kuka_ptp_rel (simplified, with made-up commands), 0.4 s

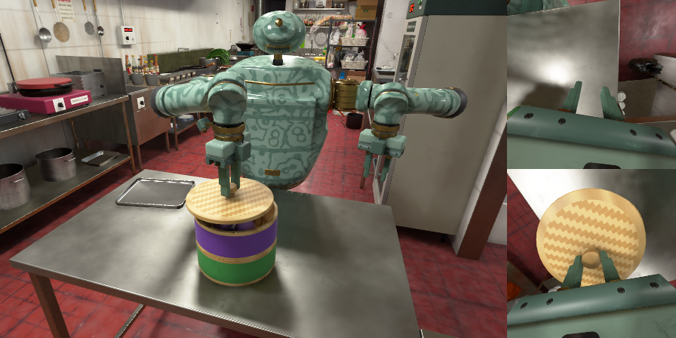R joints 104 13 -79 66 133 -127 30, 587 -76 225, 0 1 -100, -93 38 0, 32. L joints 104 71 -85 129 137 -119 69, 386 300 187, -1 -1 -100, 49 87 -1, 36. Torso joints 273. Base. Camera 1191 43 554, -90 -10 -42, -12 99 1

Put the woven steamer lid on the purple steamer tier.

R: PTP_REL {A1 -1.50, A2 1.34, A3 -0.61, A4 5.15, A5 -1.37, A6 2.07, A7 2.38}
R: GRIP(0.3)
